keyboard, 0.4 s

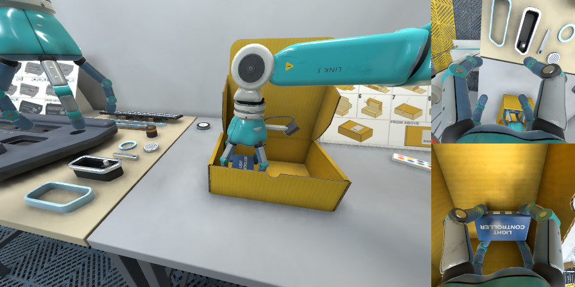R 66 224 293, -1 100 -1, -84 -1 -55, 73, tips 0 -44 123, 43 0 123, 0 43 123, -42 0 123. L -233 74 238, 1 100 0, -71 0 70, 91, tips 0 52 123, 52 0 123, 0 -52 123, -52 0 123. Base. Head 0 29. Camera 1083, 0 48 88, 100 0 0

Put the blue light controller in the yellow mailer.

R> a1 f21 x15 index 1 0 0 ring -1 0 0 L> x1
